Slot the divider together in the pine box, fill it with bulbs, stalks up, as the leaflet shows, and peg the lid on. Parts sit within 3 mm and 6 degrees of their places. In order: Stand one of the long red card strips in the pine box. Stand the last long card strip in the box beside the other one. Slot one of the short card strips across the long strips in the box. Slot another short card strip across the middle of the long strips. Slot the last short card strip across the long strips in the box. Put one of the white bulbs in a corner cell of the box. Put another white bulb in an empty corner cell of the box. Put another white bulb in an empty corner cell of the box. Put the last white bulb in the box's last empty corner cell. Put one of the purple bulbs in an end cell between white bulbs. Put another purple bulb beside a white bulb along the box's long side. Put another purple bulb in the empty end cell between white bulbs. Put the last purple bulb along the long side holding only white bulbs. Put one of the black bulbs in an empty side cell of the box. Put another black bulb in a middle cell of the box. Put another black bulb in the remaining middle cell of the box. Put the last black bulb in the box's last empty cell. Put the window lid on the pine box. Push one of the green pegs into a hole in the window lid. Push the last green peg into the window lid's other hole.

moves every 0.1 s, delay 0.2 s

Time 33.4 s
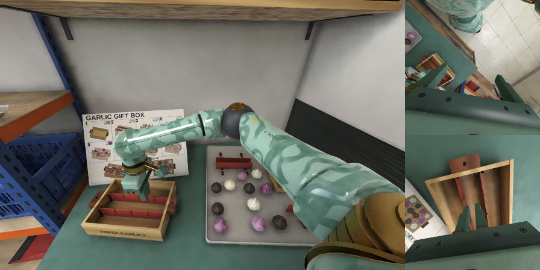C531 R454611335499600501495501400013e525543340 L433530244500600501424501435110e387501193 E460532

R549495529500499499512
R548496529e546496502
R548497529
R548497529
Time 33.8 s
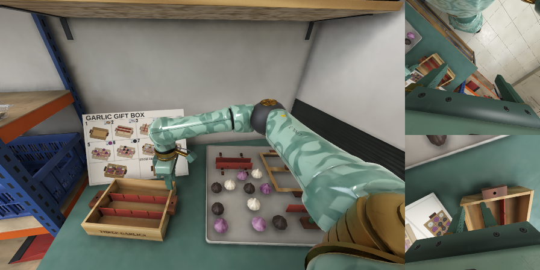C531 R473609348500600501496501400036e545542342 L433530244500600501424501435110e387501193 E460532

R548499528499499500500
R548501528
R548502529
R548502529
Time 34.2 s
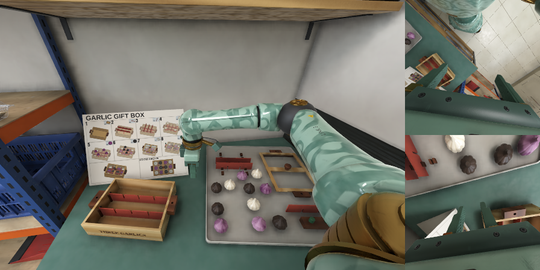C531 R493608360499600500497500400036e563543340 L433530244500600501424501435110e387501193 E460532

R548504528500499499500
R548505528
R547505529
R546505528
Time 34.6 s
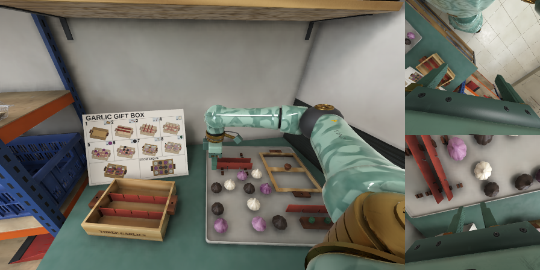C531 R513610372500600500498500400036e575544336 L433530244500600501424501435110e387501193 E460532

R543504526501499500500
R533503519
R522502513
R510502506500500499500
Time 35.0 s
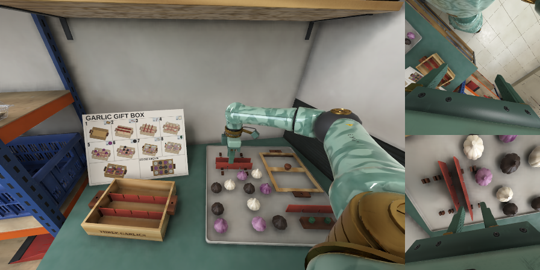C531 R530612383499600500499500400036e582545333 L433530244500600501424501435110e387501193 E460532

R503501502
hold
hold
R501506499500500500483e500498500
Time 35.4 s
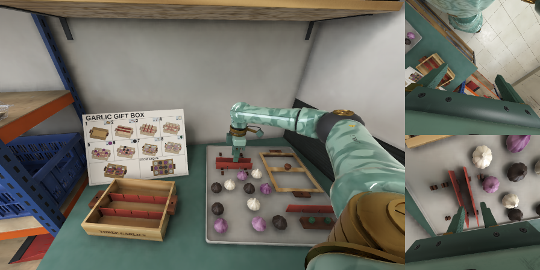C531 R533613385500600500499500400036e582546333 L433530244500600501424501435110e387501193 E460532

R501512499
R501516500
R501518499
R501516499
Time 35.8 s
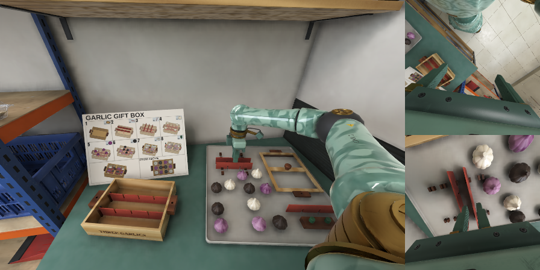C531 R533617385500600500499500400019e581546333 L433530244500600501424501435110e387501193 E460532

R501513499
R501508500
R501505500
hold
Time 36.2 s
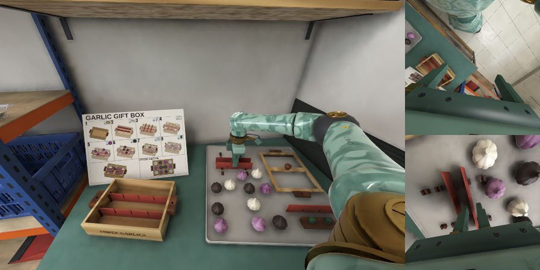C531 R533623384500600500499500400019e581548333 L433530244500600501424501435110e387501193 E460532

hold
R500499500501501500481
hold
R500499499500500500500
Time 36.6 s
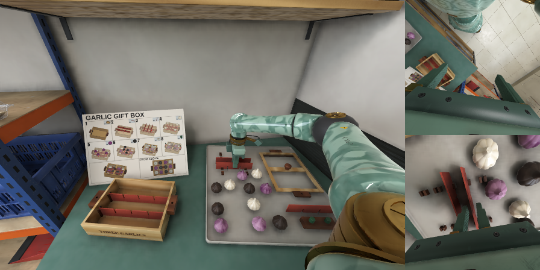C531 R533623385500600500498500400014e581548333 L433530244500600501424501435110e387501193 E460532

hold
hold
hold
R500491500
R500482500
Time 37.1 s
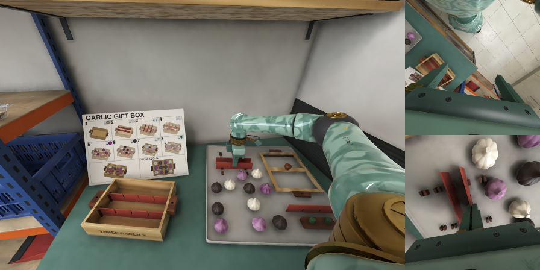C531 R533623384500600500498500400002e581548333 L433530244500600501424501435110e387501193 E460532

R498469499500501500500
R493462496500503500500
R478465490500507500500
R463475483499512500500
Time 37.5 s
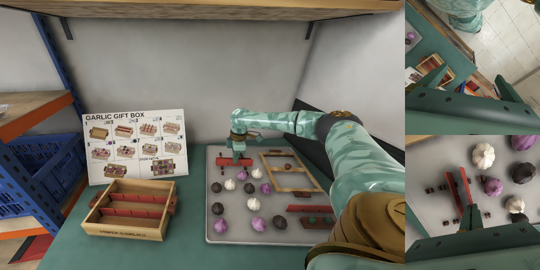C531 R533614384500600501497501400002e582545332 L433530244500600501424500435110e387501193 E460532

R453485478499516500500
R449491477500518500500e475492511
R449494476500518500500e470491512
R448494476500518500500
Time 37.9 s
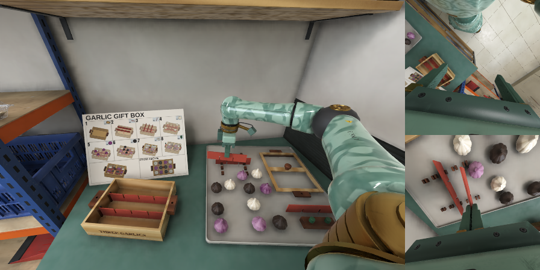C531 R518605377500600500479500402002e575542336 L433530244500600501424500435110e387501193 E460532

R448495476500518500500
R449495476500518501500
R449496476500518501500
R449497476500518501500
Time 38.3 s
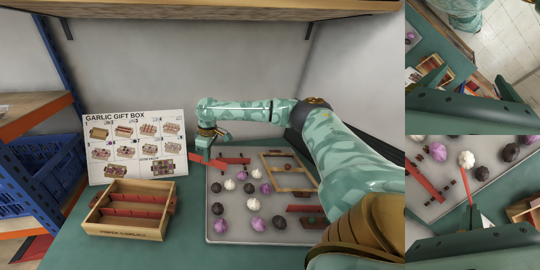C531 R496603367501600500454501411002e560539341 L433530244500600501424500435110e387501193 E460532

R448499476500519500500
R448500476500519500500
R448501476500518501500
R448501476500518501500e452493493
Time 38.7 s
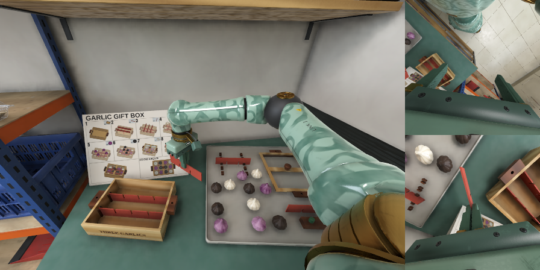C531 R474602357501600500432501427002e541537342 L433530244500600501424500435110e387501193 E460532

R449503476500518501500
R449503476501518501500
R449505476501518501500
R449505477501518501500
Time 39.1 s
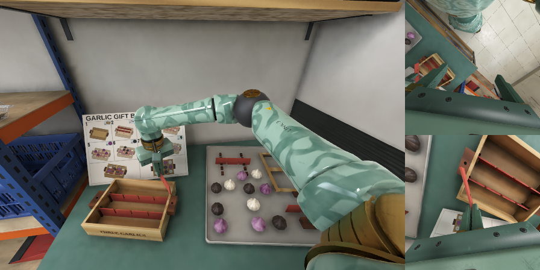C531 R453604347501600499415500447002e520536338 L432530244500600501424500435110e387502193 E460532

R450505477500517501500
R453505478500516501500
R464503483501513501500
R476502489501509501500
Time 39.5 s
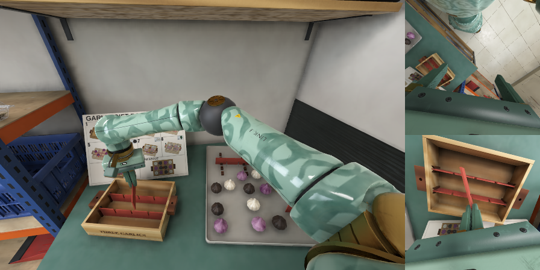C531 R432606337501600499405501470002e500538327 L432530244500600501424500435110e387502193 E460532

R489503496
R497504499
R500502500500500500500
R501501500
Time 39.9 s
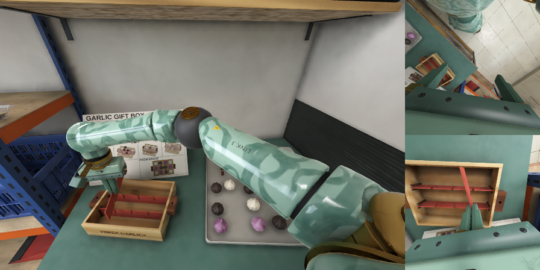C531 R423607333500600500402500481002e493540323 L432530244500600501424500435110e387502193 E460532

hold
hold
hold
R501503499500501500500
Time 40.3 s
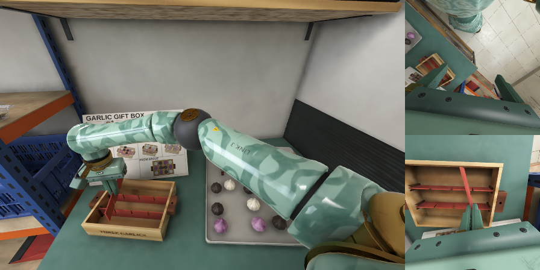C531 R423608333500600500402500481002e493540322 L432530244500600501424501435110e387502193 E460532

R501507499
R501509499500503500500
R501508500500506501500
R500506500500510501500
R500505500500514500500
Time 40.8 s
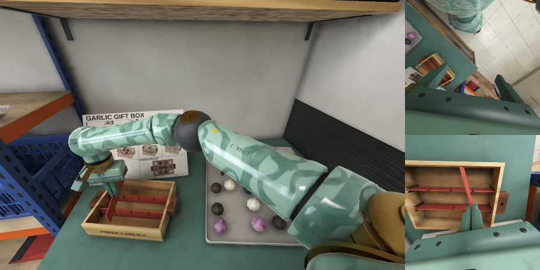C531 R423611333500600500401500484002e493542323 L432530244500600501424501435110e387502193 E460532

R500505499500514500500
R500506499500512500500
R501512500500507500500
R501517500500503500500
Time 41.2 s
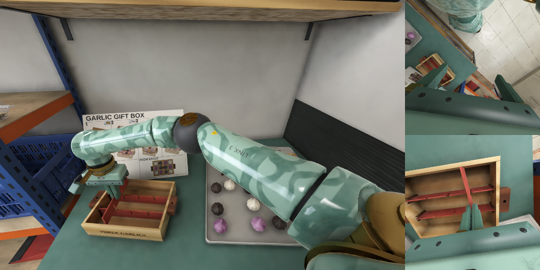C531 R423614333500600499400500502002e493543322 L432530244500600501424501435110e387502193 E460532

R500519500
R500516500e497506498
R501513499e498504498
R500508500e499504499
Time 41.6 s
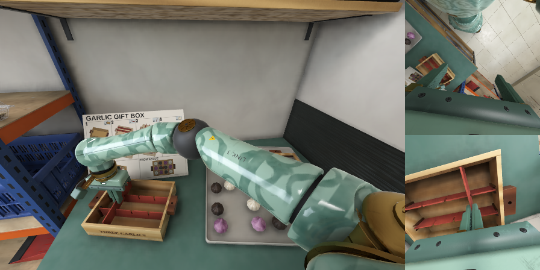C531 R423621333500600499400500507002e492547321 L432530244500600501424501435110e387502193 E460532

R500504500
hold
hold
R501500499501500500500
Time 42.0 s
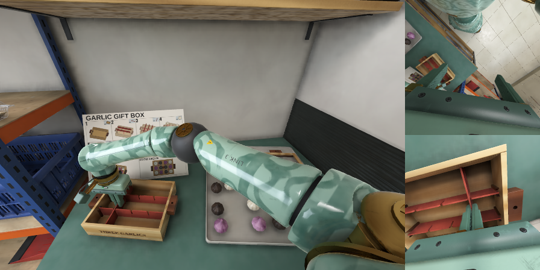C531 R423623333500600499400500507002e491548321 L433530244500600501424501435110e387501193 E460532

hold
hold
R500501500500500500511
hold
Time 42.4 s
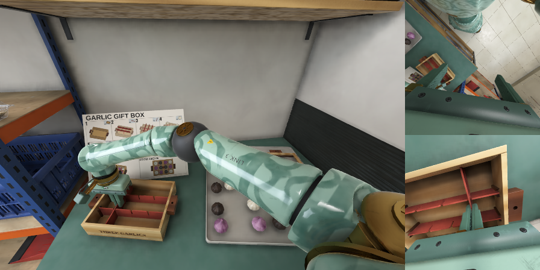C531 R423623333500600499400500507002e492548321 L433530244500600501424501435110e387501193 E460532

hold
hold
R500498500
R500492500
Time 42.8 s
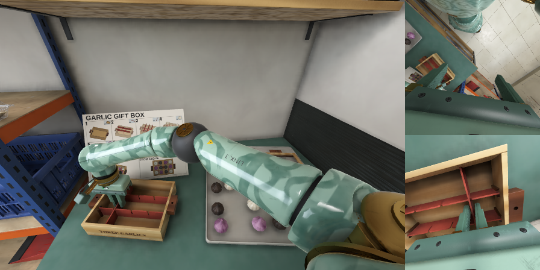C531 R423624333500600499400500507013e492548321 L433530244500600501424501435110e387501193 E460532

R501484500
R506474503500498500500
R513468507500495500500
R525473513500489500500
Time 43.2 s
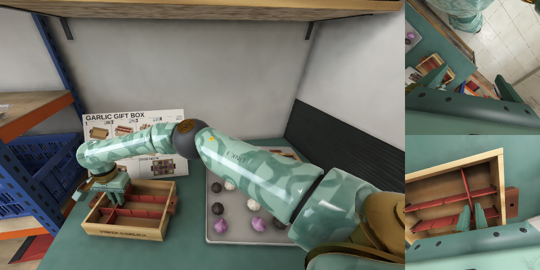C531 R424618333500600499400500506013e493544323 L433530244500600501424501435110e387501193 E460532

R538485520500484500500
R545493524500482499500
R546495524499481499500
R546495524499481499500e543494518
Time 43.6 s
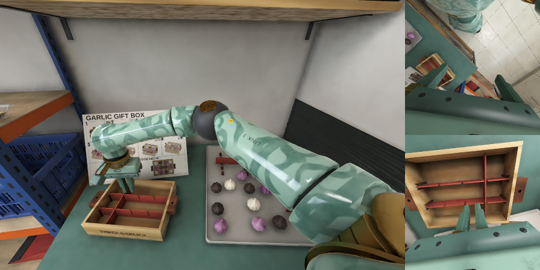C531 R437610341500600500401500486013e508538332 L433530244500600501424501435110e387501193 E460532

R547496524500481499512e544497516
R547496525500481500500e545498513
R547497525500480499511e543501510
R546497525500480499500
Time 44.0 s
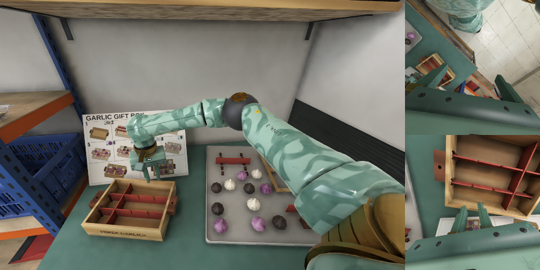C531 R456609351499600500409500460025e526537340 L433530244500600501424501435110e387501193 E460532

R546499523499481499500
R546500524499482499500
R546500524500481500500
R546500524500481500500
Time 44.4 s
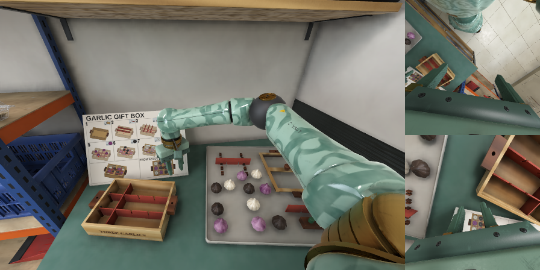C531 R475608362500600499423500436036e543539342 L432530244500600501424501435110e387502193 E460532

R546501524500481499500
R545503524500481499500
R545503524500481500500
R545504523500482500500
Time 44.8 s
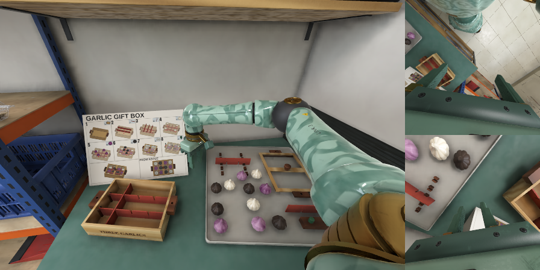C531 R494609372500600500444500417036e558542341 L432530244500600501424501435110e387502193 E460532

R546505523500482500500
R546505524500481499500
R545505524501481499500
R544505523501481500500
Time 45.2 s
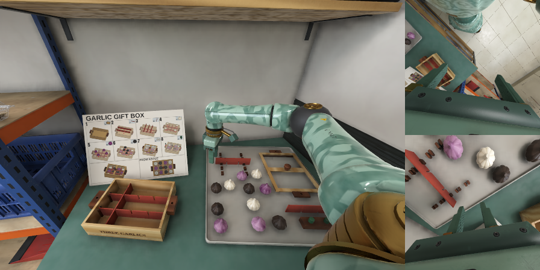C531 R513611382500600499468499405036e569544338 L432530244500600501424501435110e387502193 E460532

R543504522500482500500
R536504518500485500500
R525503513500489500500
R512501507
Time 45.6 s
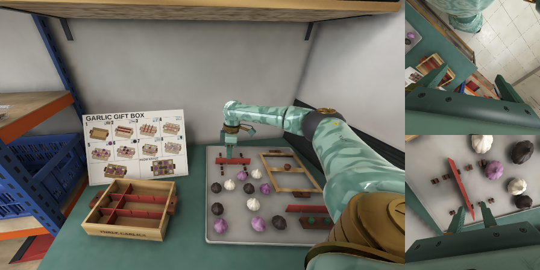C531 R530613391500600500493500400036e575546336 L432530244500600501424501435110e387502193 E460532

R505501502501498499500
hold
hold
hold
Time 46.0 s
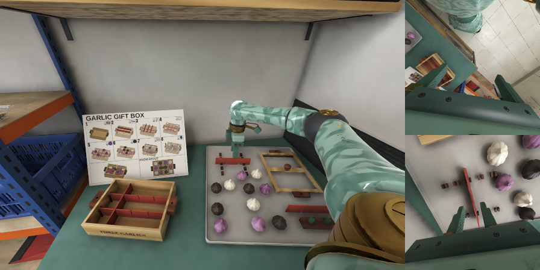C531 R533614393500600500499500400036e576547336 L432530244500600501424501435110e387502193 E460532

R499505500500500500483
R499511500e497500501
R499516499
R499517499
R500516499
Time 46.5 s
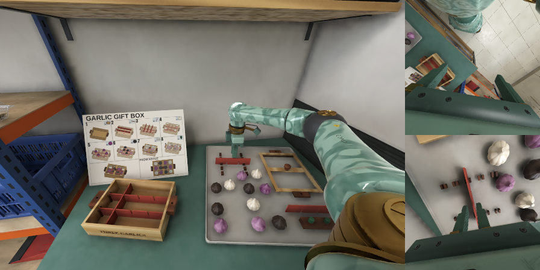C531 R533617393500600500499500400019e575547336 L432530244500600501424501435110e387502193 E460532

R501513500
R500508500
R500504500
R500501500
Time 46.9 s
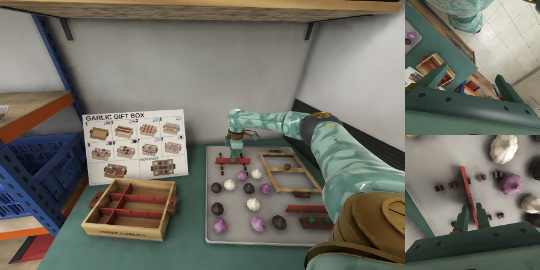C531 R533623393501600500498500400019e574549336 L432530244500600501424501435110e387502193 E460532

hold
hold
R500499499500500500481
hold
hold
